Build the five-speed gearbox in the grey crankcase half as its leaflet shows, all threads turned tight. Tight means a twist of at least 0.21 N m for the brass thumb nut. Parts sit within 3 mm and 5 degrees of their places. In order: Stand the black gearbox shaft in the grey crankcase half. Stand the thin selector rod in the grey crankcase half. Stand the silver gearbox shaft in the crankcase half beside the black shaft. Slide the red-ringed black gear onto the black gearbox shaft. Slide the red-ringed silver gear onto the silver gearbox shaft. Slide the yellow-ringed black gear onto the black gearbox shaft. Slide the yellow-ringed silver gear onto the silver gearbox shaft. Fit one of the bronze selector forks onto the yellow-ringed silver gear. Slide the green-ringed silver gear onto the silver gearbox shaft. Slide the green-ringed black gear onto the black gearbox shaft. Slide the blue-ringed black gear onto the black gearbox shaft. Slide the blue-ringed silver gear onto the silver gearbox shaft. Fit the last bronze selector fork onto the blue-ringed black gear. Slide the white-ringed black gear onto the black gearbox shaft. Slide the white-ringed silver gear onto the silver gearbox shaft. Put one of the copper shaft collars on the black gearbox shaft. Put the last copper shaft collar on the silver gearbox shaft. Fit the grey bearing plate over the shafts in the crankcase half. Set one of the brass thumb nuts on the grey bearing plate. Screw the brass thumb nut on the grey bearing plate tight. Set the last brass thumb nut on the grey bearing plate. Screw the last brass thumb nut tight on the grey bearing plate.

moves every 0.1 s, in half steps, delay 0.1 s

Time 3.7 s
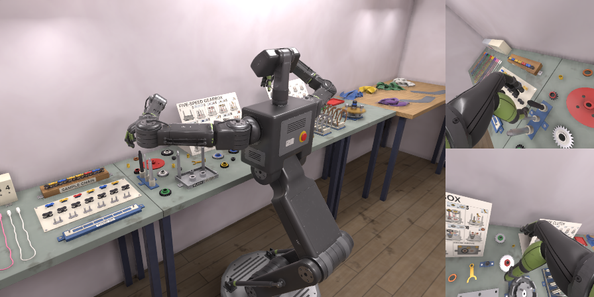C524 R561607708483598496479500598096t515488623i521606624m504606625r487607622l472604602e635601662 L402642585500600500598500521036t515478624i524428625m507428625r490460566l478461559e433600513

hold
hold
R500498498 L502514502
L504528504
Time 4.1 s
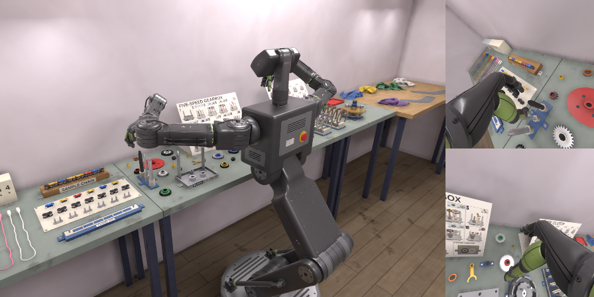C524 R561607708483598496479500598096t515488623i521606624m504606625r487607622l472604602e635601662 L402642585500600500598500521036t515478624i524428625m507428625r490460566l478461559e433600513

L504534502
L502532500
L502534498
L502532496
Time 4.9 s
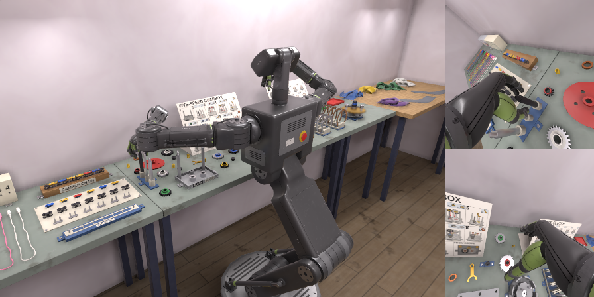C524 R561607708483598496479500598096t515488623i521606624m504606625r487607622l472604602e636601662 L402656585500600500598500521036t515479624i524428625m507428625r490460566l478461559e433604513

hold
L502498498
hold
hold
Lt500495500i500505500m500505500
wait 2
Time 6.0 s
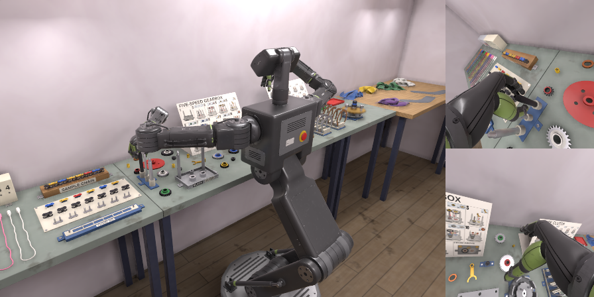C524 R561607708483598496479500598096t515488623i521606624m504606625r487607622l472604602e636601662 L402657585500600500598500521022t515472624i524435625m507435625r490460566l478461559e433605513

Li500505500m500505500
Lt500496500i500505500m500505500
Lt500496500i500505500m500505500
Lt499501500i500505500m500505500
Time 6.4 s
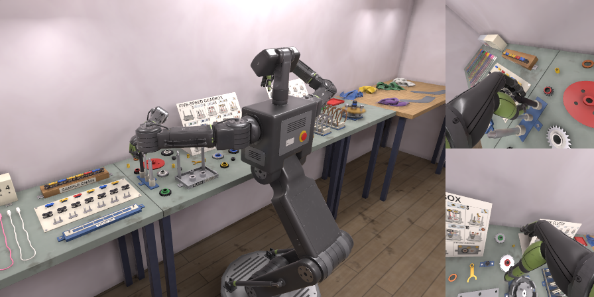C524 R561607708483598496479500598096t515488623i521606624m504606625r487607622l472604602e636601662 L402657585500600500598500521013t516469624i524441625m507441625r490460566l478461559e433605513

Lt500496499i499502499m499502499
Lt501487496i499505498m499505497r500500497l501500498
Lt502479492i498508496m499508495
Lt502479492i498509496r500500497l501499497
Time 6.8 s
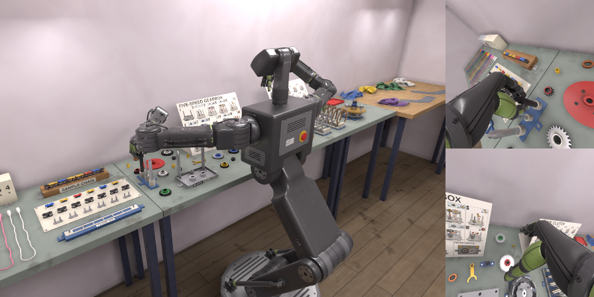C524 R561607708483598496479500598096t515488623i521606624m504606625r487607622l472604602e636601662 L402657585500600500598500521011t515468624i524442625m506443625r490460566l479461559e433605513

Lt502480493i498511496m499509496r500500497
Lm499510496r500500497l501500498
Lr500500497l500500498
L500494498m500510495r500500497l500500498
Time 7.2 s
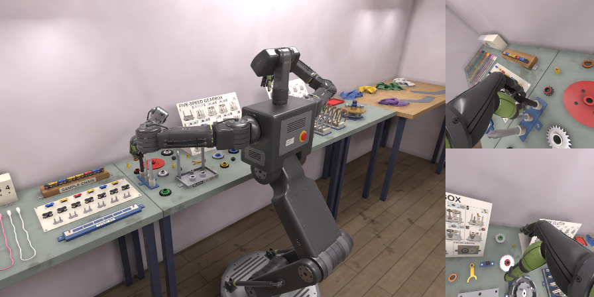C524 R561607708483598496479500598096t515488623i521606624m504606625r487607622l472604602e636601662 L402657585500600500598500521008t516465624i524442625m505443625r490460562l479460556e433605513

L500484498
L500472498t501481493r500499497l500499498
L502456498
L502444500
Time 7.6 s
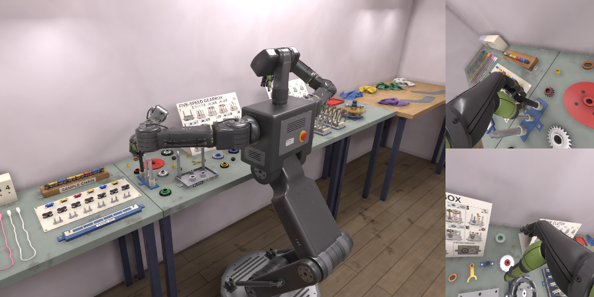C524 R561607708483598496479500598096t515488623i521606624m504606625r487607622l472604602e636601662 L402654585500600500598500521008t516465624i524443625m505443625r490460559l479460553e433604513

L502436500r500499499l500499498
L502438498
L502444498
L502456498r499499499
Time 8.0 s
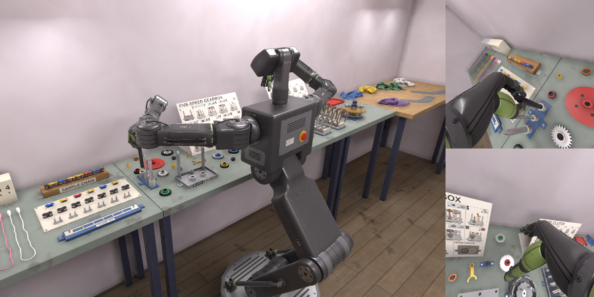C524 R561607708483598496479500598096t515488623i521606624m504606625r487607622l472604602e636601662 L402642585500600500598500521008t516465624i524443625m505443625r490458557l478458551e433600514

L500474498e502482500
Le500492502
hold
L502496498
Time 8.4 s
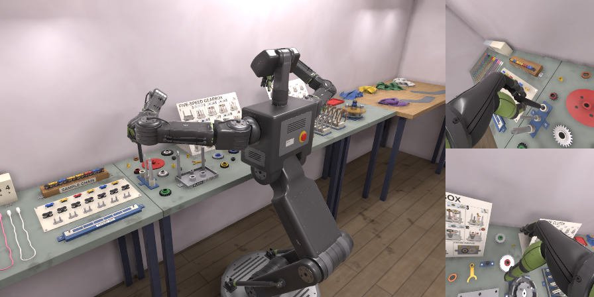C524 R561607708483598496479500598096t515488623i521606624m504606625r487607622l472604602e636601662 L402637585500600500598500521008t516465624i524443625m505443625r490458556l478458551e433598514

hold
hold
hold
L502470498
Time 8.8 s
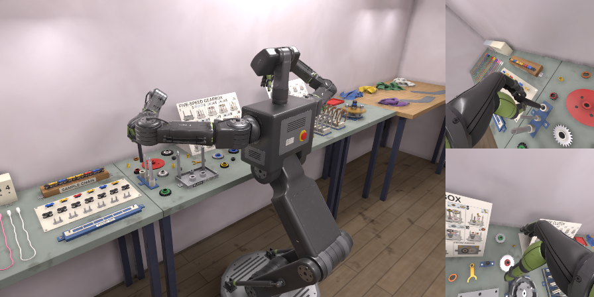C524 R561607708483598496479500598096t515488623i521606624m504606625r487607622l472604602e636600662 L402637585500600500598500521008t516465624i524443625m505443625r490458556l478458551e433598514

L504440496
L512414493
L522404489t500482493i497511495e508452502
L535400482e514434491
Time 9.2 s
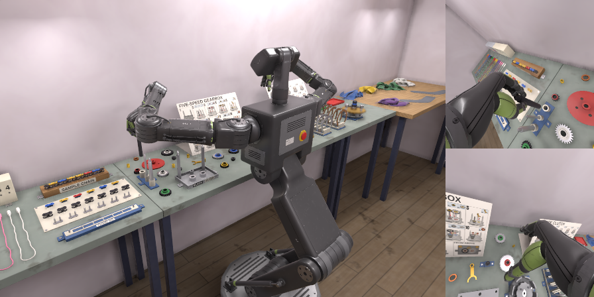C524 R561607708483598496479500598096t515488623i521606624m504606625r487607622l472604602e636600662 L403629585500600500598500521008t516465624i524443625m505443625r490458556l478458551e433594515

L549412474e519430481
L565452465e519446467
L574502459e518466455
L568546463500500500500e514480457
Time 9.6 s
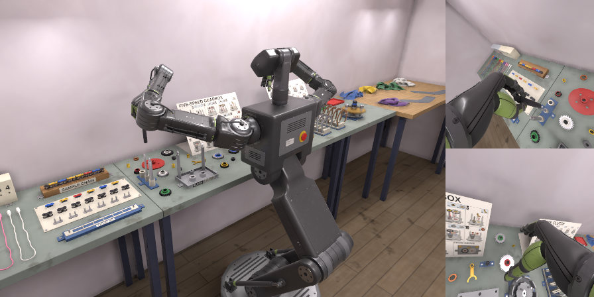C524 R561607708483598496479500598096t515488623i521606624m504606625r487607622l472604602e636601662 L413610580499600500598501521008t515466624i523443625m505443625r490458556l478458551e437581510

L557576469e510492464
L543590476e505504476
L533588481498500500500e499512488
L523572487
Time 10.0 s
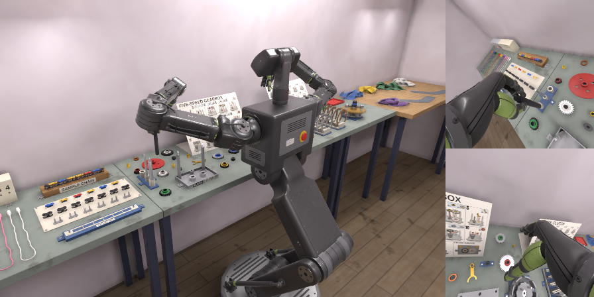C524 R561607708483598496479500598096t515488623i521606624m504606625r487607622l472604602e635601662 L426624573499600500598501521008t515466624i523443625m505443625r490458556l478458551e439579502

L516552491
L508528496
hold
hold
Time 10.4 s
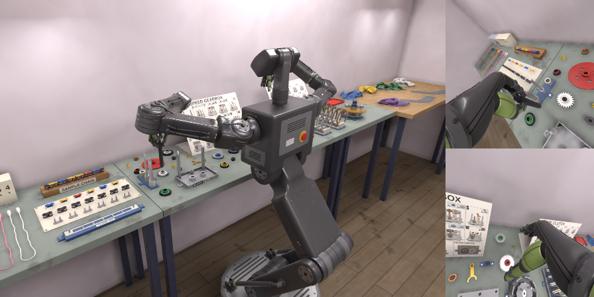C524 R561607708483598496479500598096t515488623i521606624m504606625r487607622l472604602e635601662 L429637571499600499598501521008t515466624i523443625m505443625r490458556l478458551e438582502

hold
B496499499
B485494496
B470488491
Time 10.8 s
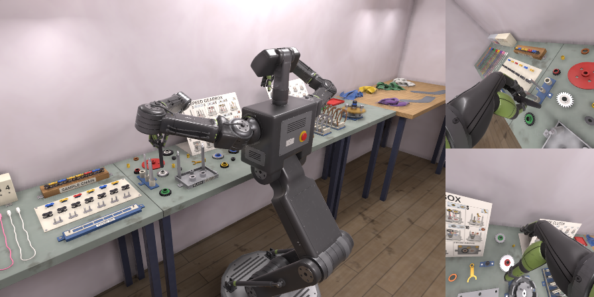C524 R561607708483598496479500598096t515488623i521606624m504606625r487607622l472604602e636601662 L429637571499600499598501521008t515466624i523443625m505443625r490458556l478458551e438582502

B458484487
B450482485
B450481486
B456483488
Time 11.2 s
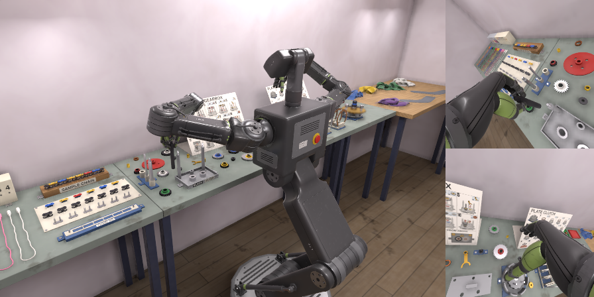C524 R583606699483598497483500598096t515488623i521606624m504606625r487607622l472604602e656601651 L446636567499600499598501518008t515466624i523443625m505443625r490458556l478458551e452583498

B469488491
B485495495
hold
hold
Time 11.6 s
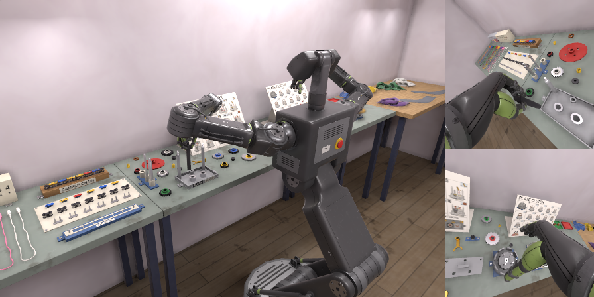C524 R602606691482598498485499599096t515488623i521606624m504606625r487607622l472604602e671601642 L461636563498600499599502515008t515466624i523443625m505443625r490458556l478458551e464583494

hold
hold
hold
hold
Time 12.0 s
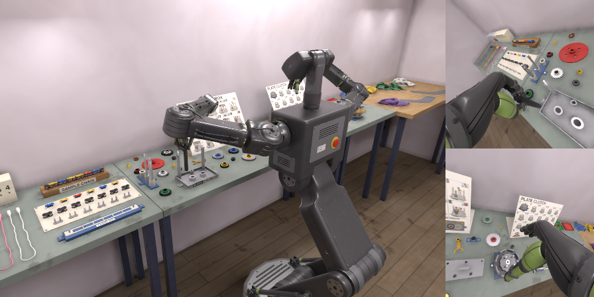C524 R598607692483598497485500599096t515488623i521606624m504606625r487607622l472604602e671601642 L458637564499600499599501515008t515466624i523443625m505443625r490458556l478458551e463582495

hold
hold
hold
L502482508
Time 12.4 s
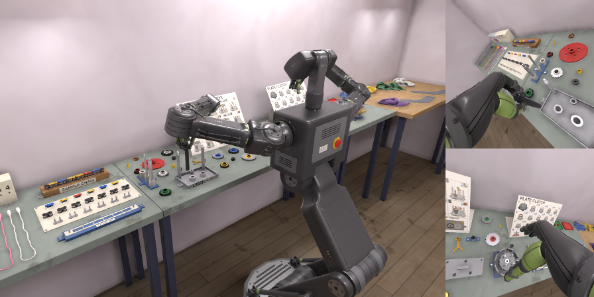C524 R600607692482598498485500599096t515488623i521606624m504606625r487607622l472604602e671601642 L459637564499600499599501515008t515466624i523443625m505443625r490458556l478458551e464582494

L507470520
L514476539
L516494553
L512512546500502502500
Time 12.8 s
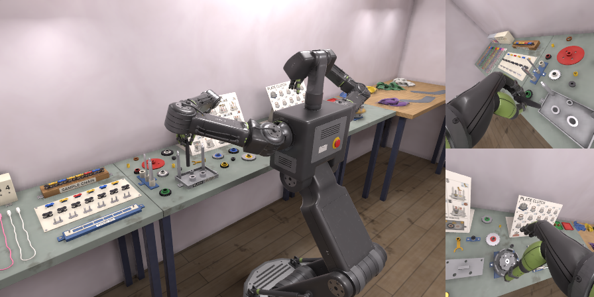C524 R600607692483598498485500599096t515488623i521606624m504606625r487607622l472604602e671601642 L460633569499600499599501515008t515466624i523443625m505443625r490458556l478458551e464580500

L507522528
L502516508500500500500
hold
L500498496
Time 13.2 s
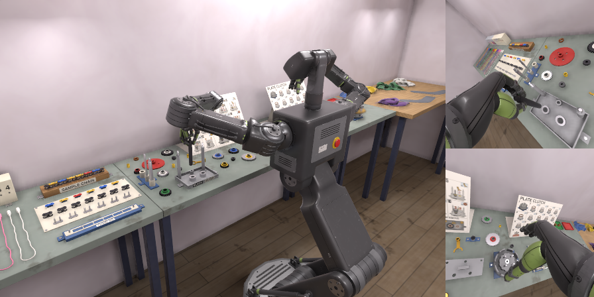C524 R600607692483598497485500599096t515488623i521606624m504606625r487607622l472604602e671601642 L462637576498600498599502514008t515466624i523443625m505443625r490458556l478458551e463579508

hold
hold
hold
Lt500482494i498511496m500510495
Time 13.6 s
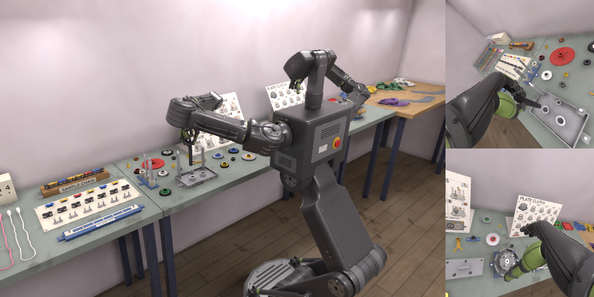C524 R600607692483598498485500599096t515488623i521606624m504606625r487607622l472604602e671601642 L462637576498600499599502514008t515466624i523443625m505443625r490458556l478458551e463579508

hold
L502500496
L504516498
L504534500498500498500
